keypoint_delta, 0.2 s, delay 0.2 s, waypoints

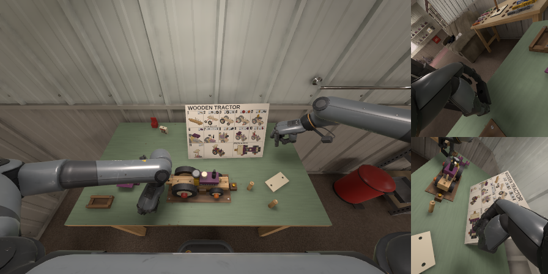R 323 514 395, 0 100 0, -94 0 34, 0, tips 24 44 81, 23 47 124, 6 44 75, -13 40 67. L -218 631 168, -3 100 -1, 38 2 92, 33, tips 16 -11 123, 26 -77 125, 6 -44 64, -13 -42 57. Base. Head 0 50. Camera 1528, 0 77 64, 100 0 0

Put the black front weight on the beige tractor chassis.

R500500499t501499500i500499500m500500500r500499500 L579440499497499489507501515t503479498i499519496m500499499r500499499 B500500500 E500504
